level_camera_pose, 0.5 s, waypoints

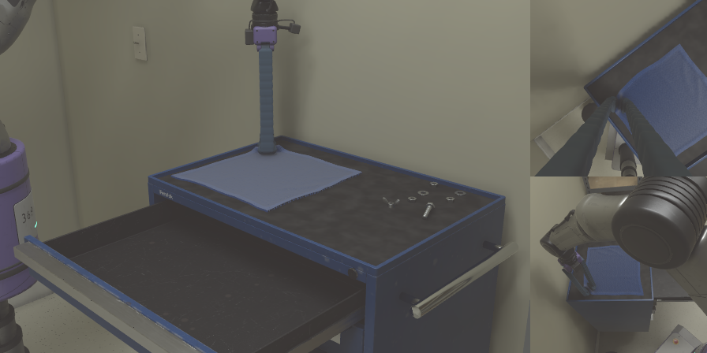R -4 542 1729, 0 100 1, 1 1 -100, 18. Camera 1530, -1 35 94, 100 2 0
R499635682500600501501501400018

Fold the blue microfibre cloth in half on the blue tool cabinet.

R499636681500600501501501400006
